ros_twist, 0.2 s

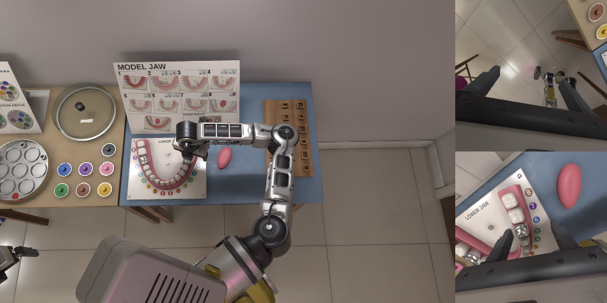R 430 -218 91, 0 0 -100, -82 -57 0, 70. L 414 376 259, 0 0 -100, 0 -100 0, 110. Base. Camera 60 -99 1207, 26 -19 -95, -61 -79 -1

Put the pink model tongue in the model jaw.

right_twist: {linear: {x: -0.116, y: -0.219, z: -0.008}, angular: {x: 0.02, y: 0.03, z: -0.12}}
right_gripper: {position: 0.070}
left_twist: {linear: {x: 0.000, y: 0.000, z: 0.000}, angular: {x: 0.00, y: 0.00, z: 0.00}}
left_gripper: {position: 0.110}
cmd_vel: {linear: {x: 0.000, y: 0.000}, angular: {z: 0.00}}
